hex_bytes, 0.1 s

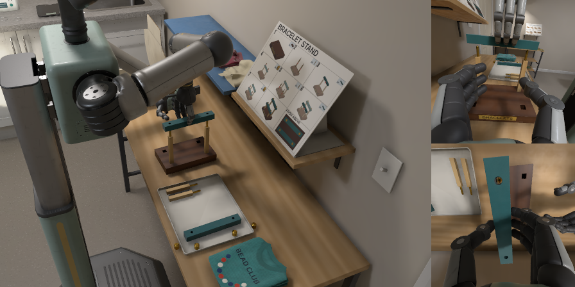R -81 881 1284, 3 100 -1, -44 2 90, 24, tips 0 -22 144, 23 20 147, 0 20 146, -23 20 146. L -138 950 1406, 45 0 -89, -89 0 -45, 59, tips 0 39 145, 23 -38 147, 0 -38 147, -23 -38 147. Base. Camera 1113, 2 61 79, 100 -3 0

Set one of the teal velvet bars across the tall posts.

8017FF80A800800800ECB80080080080080080080080080080080080080080080080080080086A800800800800800800800800800800800800800800800
